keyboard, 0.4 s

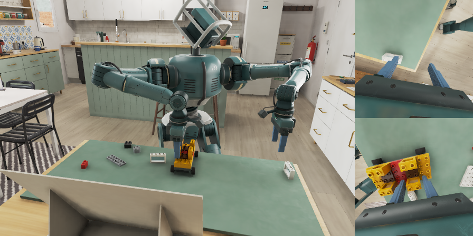R 9 462 818, 0 100 0, -16 0 -99, 43. L 406 438 848, 1 100 1, 9 -1 100, 78. Base. Camera 546, 0 36 93, 100 -1 0

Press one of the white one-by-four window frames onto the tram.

R> r21 L> d5 r7 s16
